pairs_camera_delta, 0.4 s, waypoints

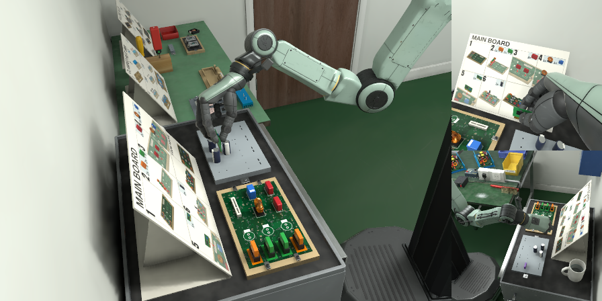R -19 -37 1003, 4 99 16, -98 7 -18, 0, tips 20 47 148, 30 65 150, 8 65 149, -14 52 68. Camera 710, -8 -79 -61

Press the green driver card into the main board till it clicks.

position x=+31 y=+89 z=-65 rotation rx=-0.3 ry=-0.1 rz=-1.2 thumb thumb_x=+2 thumb_y=+16 thumb_z=-6 index index_x=-2 index_y=-8 index_z=-3 middle middle_x=-1 middle_y=-8 middle_z=-4 ring ring_x=+0 ring_y=+0 ring_z=+0
